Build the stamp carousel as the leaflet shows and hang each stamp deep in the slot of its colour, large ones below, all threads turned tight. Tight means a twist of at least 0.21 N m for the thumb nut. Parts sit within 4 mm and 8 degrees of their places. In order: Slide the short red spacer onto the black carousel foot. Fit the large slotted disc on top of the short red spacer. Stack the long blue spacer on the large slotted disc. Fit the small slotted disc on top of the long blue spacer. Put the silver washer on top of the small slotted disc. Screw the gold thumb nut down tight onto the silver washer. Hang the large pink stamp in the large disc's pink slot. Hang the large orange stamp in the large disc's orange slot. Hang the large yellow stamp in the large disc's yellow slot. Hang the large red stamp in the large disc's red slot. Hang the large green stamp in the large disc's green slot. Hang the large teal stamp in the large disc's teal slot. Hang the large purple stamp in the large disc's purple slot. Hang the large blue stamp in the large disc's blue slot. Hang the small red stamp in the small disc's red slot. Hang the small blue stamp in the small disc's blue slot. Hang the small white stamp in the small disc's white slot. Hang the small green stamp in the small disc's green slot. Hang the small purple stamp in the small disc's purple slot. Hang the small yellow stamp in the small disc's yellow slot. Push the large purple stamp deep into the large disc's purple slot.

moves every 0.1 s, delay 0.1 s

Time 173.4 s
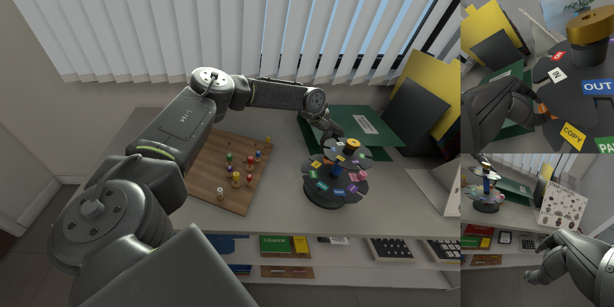C545 R618590233478596515556500583026t513513604i513566606m505537562r492534556l482533550e590554136 L581610364507597475403501477014t512480604i513443606m505463556r492466550l482466545e487553346 E549545

L444482498500491500500m500499503l500501503e441478506
L433494490500491500500m500500504l500501502e432481503
L427504484499491501500r500500502l500501502
L426509480498491501500m500501503l500500501
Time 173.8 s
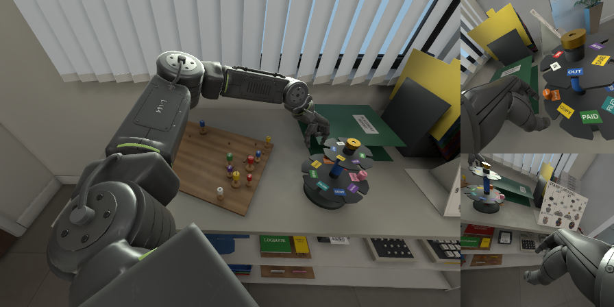C545 R618589233478596515556500583026t513513604i513566606m505537562r492534556l482533550e590553136 L565604364509597477405501468025t512487604i513435606m505463560r492466553l482467548e472546348 E549545

L426511479498491501500l500500501e425512490
L426511478499492500500r500500501e424518484
L425512479499492500500l501500501
L425512478499491500500
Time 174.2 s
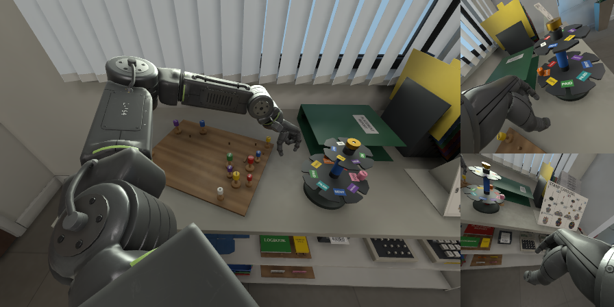C545 R618589233478596515556500583026t513513604i513566606m505537562r492534556l482533550e590554136 L543607358511597477409501459025t512487604i513434606m505463562r492466555l482467549e448547345 E549545

L426512478499491501500
L427512479499491501500
L434511481499492501500
L442511484499493501500
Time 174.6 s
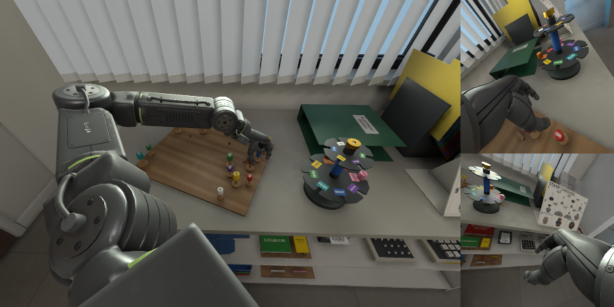C545 R618589233478596515556500583026t513513604i513566606m505537562r492534556l482533550e590554136 L520611352514597478414501450026t512487604i513434606m505463562r492466555l483467550e425556335 E549545

L455510487499495501500
L466509490
L477507494500498501500
L486505496
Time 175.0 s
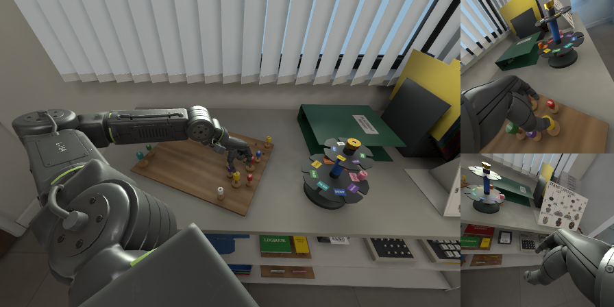C545 R618589233478596515556500583026t513513604i513566606m505537562r492534556l482533550e591554137 L507614348515597478416500445026t512487604i513434606m505463562r492466555l483467550e411562322 E549545

hold
L496501499
hold
hold
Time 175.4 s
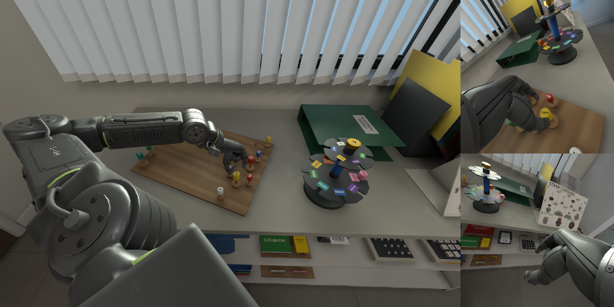C545 R618589233478596515556500583026t513513604i513566606m505537562r492534556l482533550e591554137 L504615348514597479417500444026t512487604i513434606m505463562r492466555l483467550e409564319 E549545

hold
L499512499t501497500i500503500
L499523499t501495500i500506500
L499525499
L499519499t500496500i500506500
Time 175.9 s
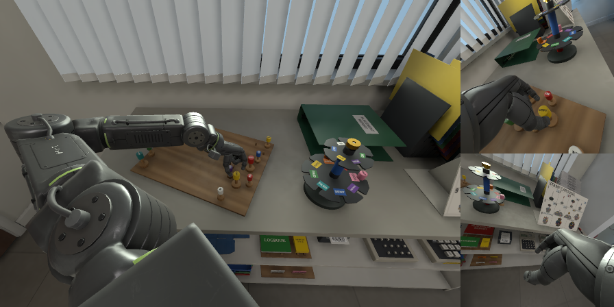C545 R618589233478596515556500583026t513513604i513566606m505537562r492534556l482533550e591554137 L504619348514597479417500444021t513484604i513438606m505463562r492466555l483467550e409563320 E549545

Lt500496500i500506500
Li500506500
Lt500496500i500506500
Lt500496500i500506500
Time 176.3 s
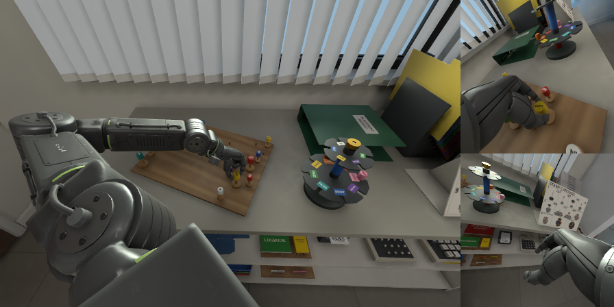C545 R618589233478596515556500583026t513513604i513566606m505537562r492534556l482533550e591554137 L504623348514597479417500444013t513480604i513445606m505463562r492466555l483467550e410563321 E549545

Lt499496500i500507500
Lt500499500i500504499
Lt500494498i501508497m500500498r500500499l500500499
Li501507497m500500497r500500497l500500498
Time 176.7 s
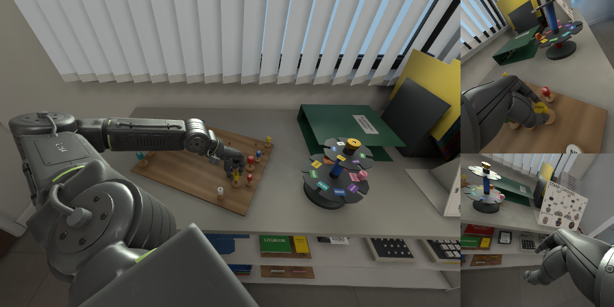C545 R618589233478596515556500583026t513513604i513566606m505537562r492534556l482533550e591554137 L504623348514597479417500444011t513479605i513448606m505463562r492466555l483467550e410563321 E549545

Lt501491498i501508498
Lm500500497l500500498
L499497499t501492499i501507498m500500497r499500498l500500498
L500482499500502500500
